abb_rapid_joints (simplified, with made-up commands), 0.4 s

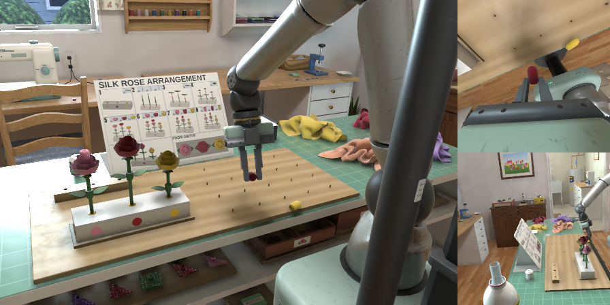R joints -49 10 -31 125 13 65 30, 327 140 130, -31 1 -95, -30 -95 9, 20. Torso joints 441. Camera -359 564 526, 82 -43 -39, -45 -89 3
MoveAbsJ [-49.4,10.0,-30.7,124.6,12.6,64.7,29.7], v10, fine, tool0;
g_MoveTo 19.7;
Set_torso [440.8];

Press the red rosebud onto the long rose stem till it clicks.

MoveAbsJ [-43.1,22.8,-29.5,105.8,38.5,92.4,32.7], v300, fine, tool0;
g_MoveTo 16.0;
